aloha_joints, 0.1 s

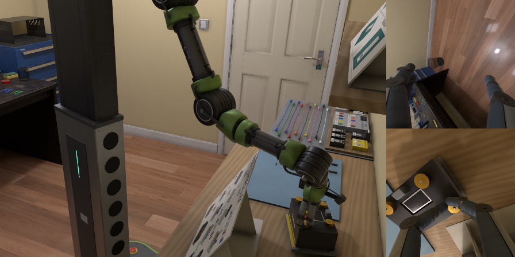R joints 92 23 63 40 -92 82, 128 -737 949, 0 0 -100, -100 -8 0, 10, tips 0 -14 142, 12 1 139, -12 26 147. L joints 81 -1 88 0 -83 -46, 216 647 918, 54 41 -74, -62 -40 -67, 126, tips 0 75 145, 12 -74 147, -12 -74 147. Torso joints 822. Base. Camera -751 -1027 1620, 69 59 -41, 66 -75 3
[1.408, -0.023, 1.534, 0.001, -1.453, -0.803, 1.00, 0.000, 0.075, 0.145, 0.012, -0.074, 0.147, -0.012, -0.074, 0.147, 1.614, 0.407, 1.093, 0.690, -1.597, 1.429, 0.08, 0.000, -0.014, 0.142, 0.012, 0.001, 0.139, -0.012, 0.026, 0.147, 0.822, 0.000, 0.000, 0.000]

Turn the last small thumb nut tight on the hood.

[1.408, -0.024, 1.535, 0.002, -1.453, -0.804, 1.00, 0.000, 0.075, 0.145, 0.012, -0.074, 0.147, -0.012, -0.074, 0.147, 1.615, 0.407, 1.090, 0.688, -1.597, 1.426, 0.30, 0.000, -0.028, 0.145, 0.012, 0.024, 0.146, -0.012, 0.027, 0.147, 0.822, 0.000, 0.000, 0.000]
